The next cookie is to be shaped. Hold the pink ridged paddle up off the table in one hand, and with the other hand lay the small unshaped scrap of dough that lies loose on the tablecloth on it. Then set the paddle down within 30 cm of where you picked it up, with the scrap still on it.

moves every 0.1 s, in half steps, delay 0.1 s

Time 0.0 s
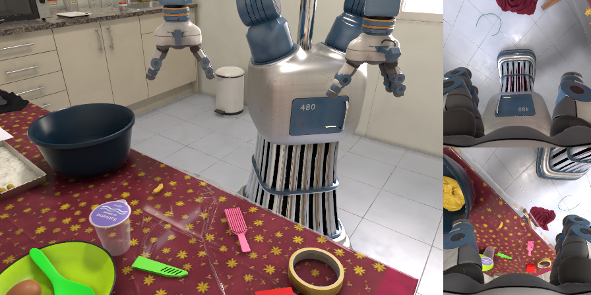C529 R475555453500600500599500512114t500428616i515570617m485570617e494452509 L578559429500600500401500488115t500572616i515429617m485429617e600460488

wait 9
R501500497 L497502499i500501500m500501500
R508508486t500505500i500494500m500494500 L479510495495496508500t500495500i500506500m500506500
R514516474t500511500i500488500m500488500 L460518491489490517500t500488500i500512500m500512500
R519522461t500511500i500489500m500489500 L455522489488488524500t500488500i500511500m500511500
R524526450498498501500t500510499i500490499m500490499 L455522489486486526500t500490499i500511499m500511499
R527530447t500510499i500490499m500490499 L460522489486486526500t500490499i500511499m500511499
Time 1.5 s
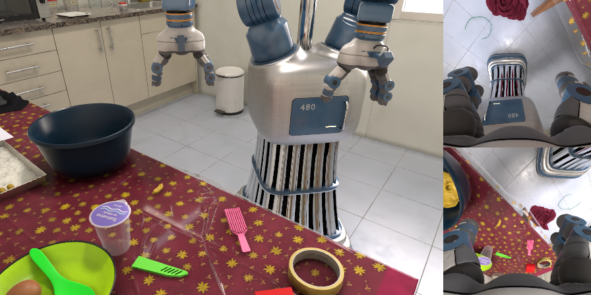C529 R478559446500600500599500512098t500438617i515559618m485559618e493455501 L570564427487599492403486481098t500561616i515441618m485441618e601461487

R529530446t500511500i500489500m500489500 L460518491486486525500t500489500i500511500m500511500
R527530447t500511499i500488498m500488498 L463518493486486525500t500488500i500512500m500512500
R527530447499498503500t500512497i500488496m500488496 L465516492486486526500t500488500i500512500m500512500
R527530447t500512494i500488493m500488493 L467516493485486527500t500488500i500512500m500512500
R529528446498498501500t500513492i500487493m500487493 L469516492485486527500t500488500i500512500m500512500
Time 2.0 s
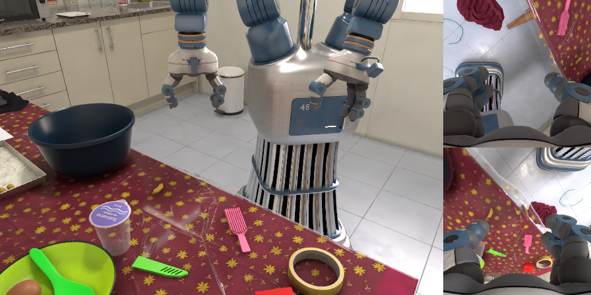C529 R485567433499600499599501513070t500452615i515545616m485545616e494460489 L561568425468592478411463473070t500547616i515455617m485455617e606463484

R527530447t500512494i500489495m500489495 L469516492486488525500t500488500i500512500m500512500
R527530447498498501500t500501500i500499500m500499500 L469516492486488525500t500488500i500511500m500511500
R527532447496498501500t500505498i500496498m500496498 L470516494486486526500t500495499i500504499m500504499
R527532447t500503499i500497499m500497499 L470516494485486527500t500498500i500502500m500502500
R526534450t500503498i500497499m500497499 L469516492485486527500t500497499i500502499m500502499
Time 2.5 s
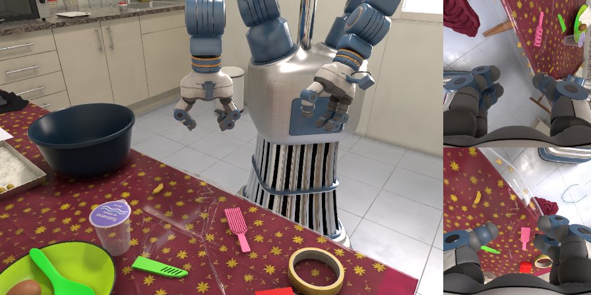C529 R493576416498600498599502515045t500465609i515533610m485533610e498471473 L552574423450577460429437469040t500532616i515469617m485469617e622475472

R524536450498498501500t500502499i500499500m500499500 L467516493486486526500t500491497i500507498m500507498
R525538452t500506498i500496499m500496499 L467516493486486525500t500498500i500502500m500502500
R525540452t500502500i500499500m500499500 L467516493484488525500t500498500i500501500m500501500
R524542455498498501500t500503499i500498499m500498499 L466516494485488527500t500494498i500505499m500505499e513582465
R522544457t500499501i500500501m500500501 L465518492486486526500t500500501i500500501m500500501
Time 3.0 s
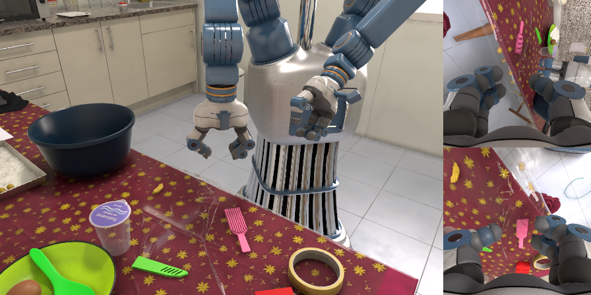C529 R500586404498600497599503516037t500470607i515530609m485530609e501480463 L544578421441559445448420471033t500528615i515472617m485472617e629491464

R520546463 L462518491486486526500t500497499i500503499m500503499
R517546466498500501500 L460520491484486525500t500504502i500498501m500498501
R515540471 L458522490484486525500
R511534477 L456524491486486525500
R508528482 L459522492489490521500
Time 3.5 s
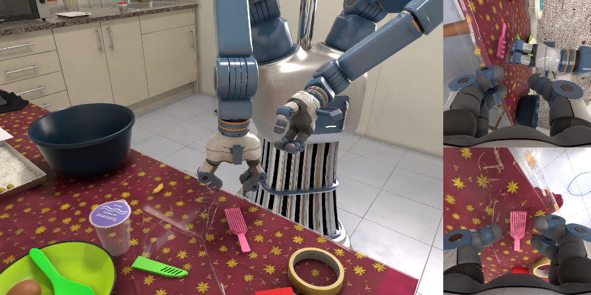C529 R505598393497600496599503517038t500469608i515530610m485530610e505493454 L533583418438535430473406478031t500527616i515474617m485474617e627515456

R508522486 L464518494491492516500t500501500
L480510497
hold
hold
R500500500
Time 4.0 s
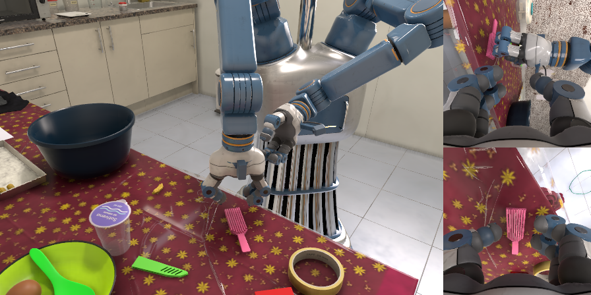C529 R506603390497600496599503517038t500469608i515530610m485530610e507499452 L526587416439523424486403482034t500529616i515473617m485473617e621529455

hold
hold
R500502500
R501506497501498502500
R500508496
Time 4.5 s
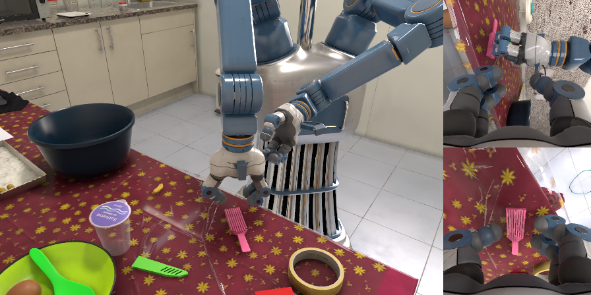C529 R506604390497600496598504517038t500469608i515530610m485530610e507500451 L526587417439523424485403482034t500529616i515473617m485473617e621529455

R500508494498498501500
R499508496
R501510497500498500500
R501510497
R500508496
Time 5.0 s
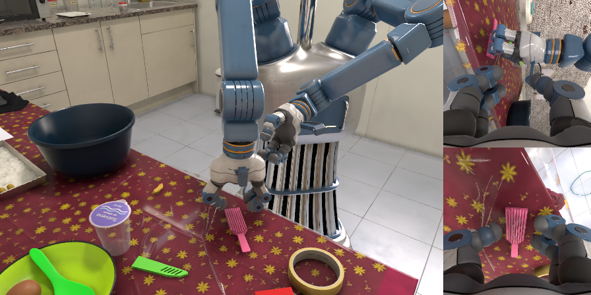C529 R507606389496600496598504519038t500469608i515530610m485530610e507502451 L526587417439523424485403482034t500529616i515473617m485473617e621528455

R500508496
R501510497500498500500
R499510498
R499508498
R500508500
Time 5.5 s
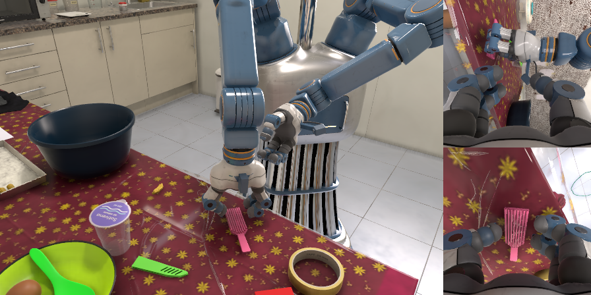C529 R507609388496600496598504520038t500469608i515530610m485530610e508505450 L526587417439523424485403482034t500529616i515473617m485473617e621528455

R500510500
R500510500
R500510500
R500510500
R500510500
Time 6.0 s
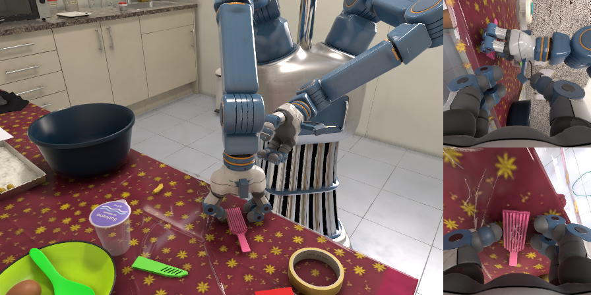C529 R507612388496600496598504520038t500469608i515530610m485530610e508507449 L526587417439523424485403482034t500529616i515473617m485473617e621528455

R498498501
R498498501i499501500
hold
hold
hold
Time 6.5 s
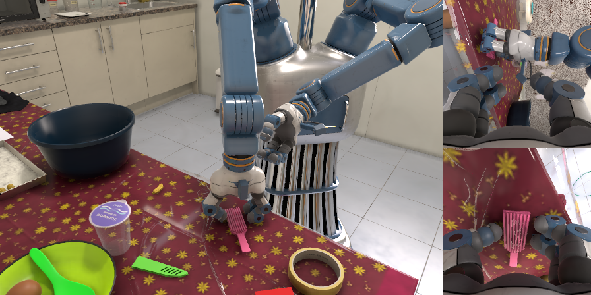C529 R507612387496600496598504520038t500469608i515530609m485530610e508508449 L526587417439523424485403482034t500529616i515473617m485473617e621529455

hold
R501496502
R501494502
R500494500
hold
hold
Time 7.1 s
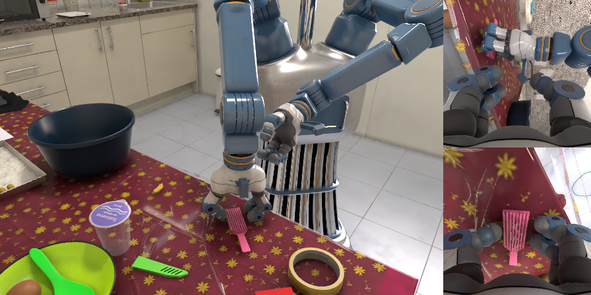C529 R507611388496600496598504520038t500469608i515530609m485530610e508507449 L526587417439523424485403482034t500529616i515473617m485473617e621528455

hold
Rt500506500i500495500m500494500
Rt500511500i500489500m500488500
Rt500512500i500488500m500487499
Rt500506500i500489500m500494499
Rt500504500i500497500m500494499
Rt500504497i500497497m500496497
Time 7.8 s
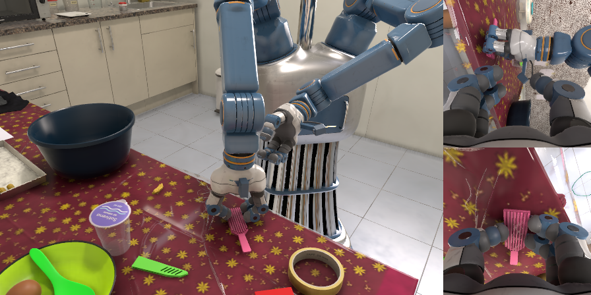C529 R507611387496600496598504520020t500478609i515522610m485521610e508507449 L526587417439523424485403482034t500529616i515473617m485473617e621528455

Rt500509493i500494495m500492495
Rt500511491i500493494m500491493
Rt500510492m500491494
Rt500512492i500491495m500489494
hold
Rt500513491i500490494m500488493
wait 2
R498498501
R498492501
R498474501i500491495m500489494
R496454501500494500500
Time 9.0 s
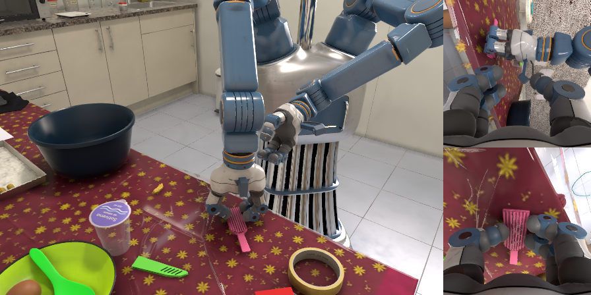C529 R506610388496600496598504520020t500478608i515521610m485521610e508507449 L526587416439523424485403482034t500529616i515473617m485473617e621529455

R487446505500482500500
R475450507500470500500t500512492m500489493
R469460508499464498500
R467470508500462500500 L497500497
R464478511500462500500t500511492i500492494m500490493 L482504475
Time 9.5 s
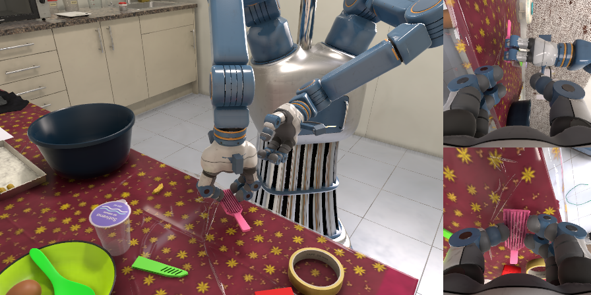C529 R502598389498600495592504539020t500479608i515521610m485521611e502498454 L526587417439523424485403482034t500529616i515473617m485473617e621528455

R464482511500464500500i500492495 L464510449
R459484511500464500500 L451516431
R459482509500464500500 L444518425
R455482511500466500500 L446516424
R456482512500472500500 L451514431
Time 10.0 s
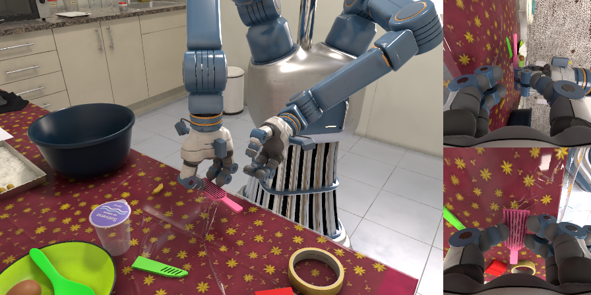C529 R490593392499600494571504571020t500478609i515521610m485521611e492495459 L514591400439523424485403482034t500529616i515473617m485473617e608535456

R471488509500484500500 L460512445
L470508460
L485504478
hold
hold
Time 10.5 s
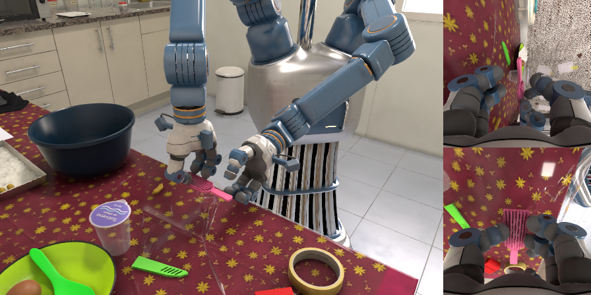C529 R485591393500600494563504578020t500478609i515521610m485521611e489494461 L506594389439523424485403482034t500529616i515473617m485473617e599540458

hold
L493502492t500497500i500502500m500502500
L485504482t500495500i500505500m500505500
L481502479501500502500t500495500
L484502480t500495500i500505500m500505500
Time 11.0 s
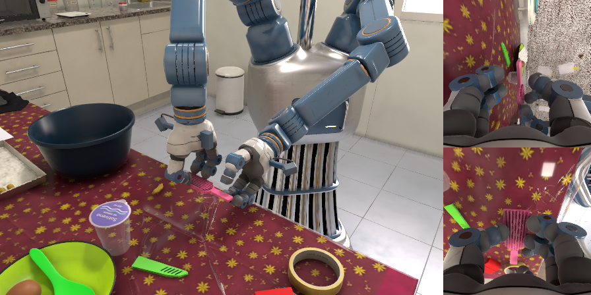C529 R485591393500600495563504577020t500478609i515521610m485521611e489494461 L504594386439523424486403482029t500526616i515475617m485475617e597542459

L485500484t500495500i500505500m500505500
L489500487t500495500i500505500m500505500
L495498493t500495500i500505500m500505500
Lt500495500i500505500m500505500
Lt500494500i500505500m500505500
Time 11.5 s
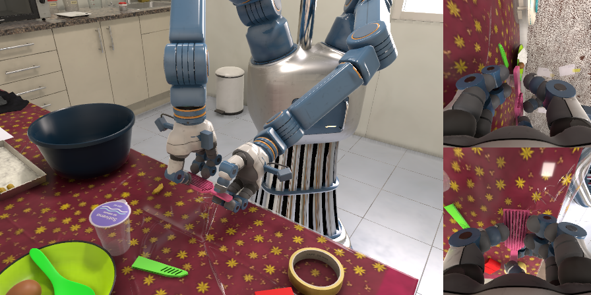C529 R485591393500600495563504577020t500478609i515521610m485521611e489494461 L501594383439523424486403482015t500519616i515482618m485482618e592544461

L500500500t500494500i500506500m500506500
Lt500494499i500507502m500507502
Lt500494500i500507502m500507502
Lt500494500i500508500m500508500
Lt500500499
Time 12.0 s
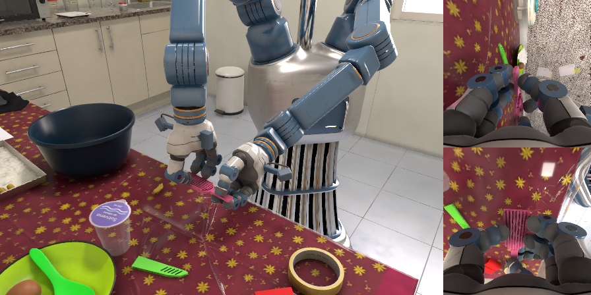C529 R485591393500600495563504577020t500478609i515521610m485521611e489494461 L501594383439523424486403482002t500512616i515487621m485487621e591545461

Lt500496498i500505498m500505498
Lt500490493i500509495m500509495
Lt500484489i500513492m500513492
Lt500484488i500513492m500514492
Li500514492
hold
L499498503
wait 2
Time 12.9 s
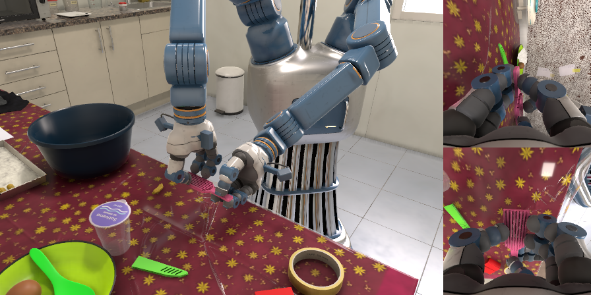C529 R485591393500600495563504577020t500478608i515521610m485521611e489494461 L501594383439523424486403482000t500511616i515490620m485490620e591544461

Rt500508494i500495497m500492495
Rt500503498i500498499m500497498
Rt500499500i500501500m500501500
Rt500498500i500502500m500502500
Rt500497500i500503500m500503500
Rt500496500i500504500m500504500 L500498500
Rt500494500i500506500m500506500
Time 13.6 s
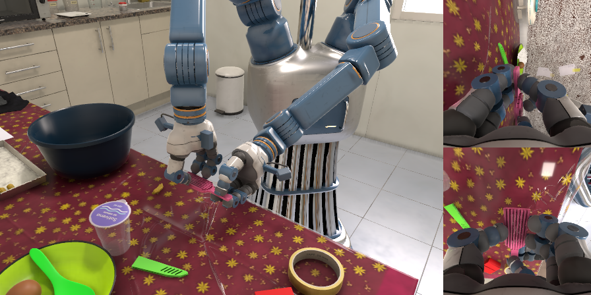C529 R485591393500600494563504577023t500476608i515523610m485523610e489494461 L501594383438523424486403482000t500511616i515490620m485490620e591544461

Rm500505499
Ri500503499
hold
R499496503
R492474507500504500500
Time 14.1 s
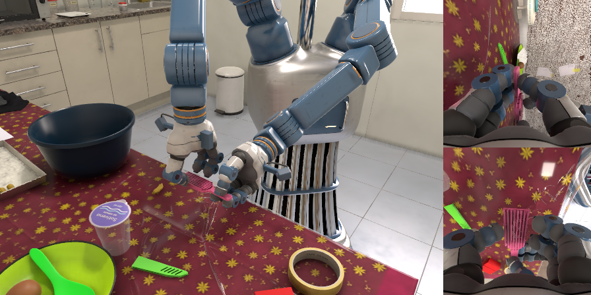C529 R485591393500600495563504577033t500471608i515527609m485528610e489494461 L501594383439523424486403482000t500511616i515490620m485490620e591544461

R484452515500508500500
R473456525499520498500
R464476530499532498500
R463492531499538498500 L507500497
R468498529499538498500 L516500492
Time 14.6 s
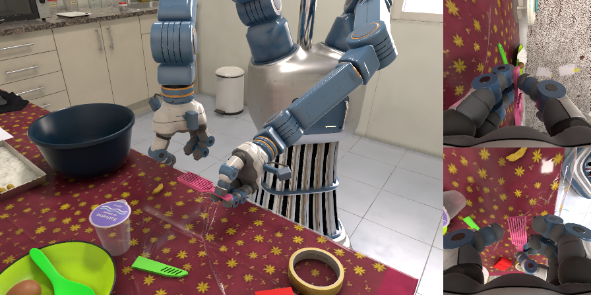C529 R479583399500600494576504564034t500471608i515527609m485528609e487487466 L501594383439523424486403482000t500511616i515490620m485490620e591544461

R471500526499538498500 L524496489
R471502526499538498500 L526496488499500498500
R473504525500538500500 L525498486e515490494
R474504522500538500500 L523498487
R474506522499536498500 L522498490
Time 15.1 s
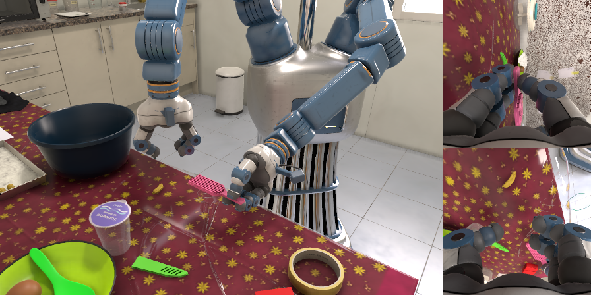C529 R470583406499600494596503529034t500471608i515527609m485528609e485483470 L508594379439523424485403482000t500511616i515490620m485490620e596543459

R476512522499536498500 L520498490499500498500
R477520519499538498500 L516498492
R480524516499538498500 L512498493
R484530515499538498500 L507498497
R490536512497536499500
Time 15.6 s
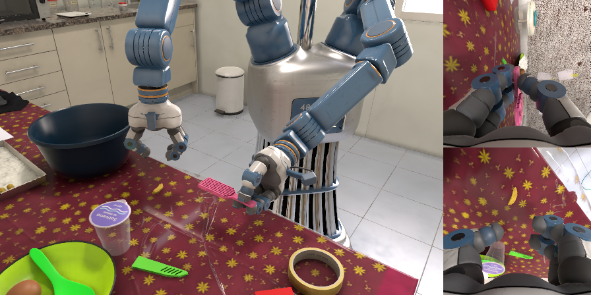C529 R465588411498600494600502497034t500471608i515527609m485528609e484484471 L512594377439523424485403482000t500511616i515490620m485490620e599543458

R495544508497536499500
R497550503500536500500
R498552501500526500500
R500548500500512500500
R501528502 Lt500486490m500515491
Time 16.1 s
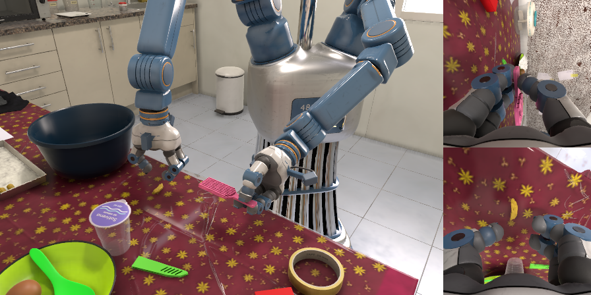C529 R464601412497600494595501469034t500471608i515527609m485528609e484491466 L512594377439523424485403482000t500511616i515490620m485490620e599543458

hold
hold
hold
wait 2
R497512503t500506499i500495500m500495500
R495526508500502500500
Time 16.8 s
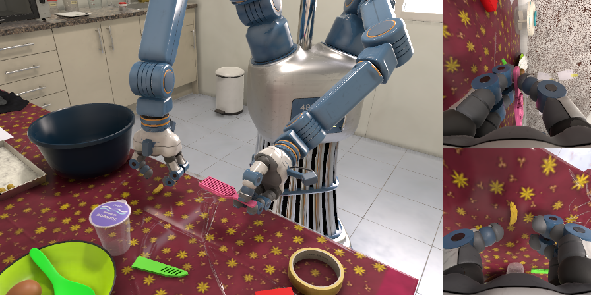C529 R464604412497600493595501468034t500471608i515527609m485528609e484494465 L512594377439523424485403483000t500511616i515490620m485490620e599543458

R495530508m500495500
R498526505t500501500i500499500m500499500
R499520503t500502499i500499499m500498499
R501516502t500501500i500499500m500499500
Rm500498500
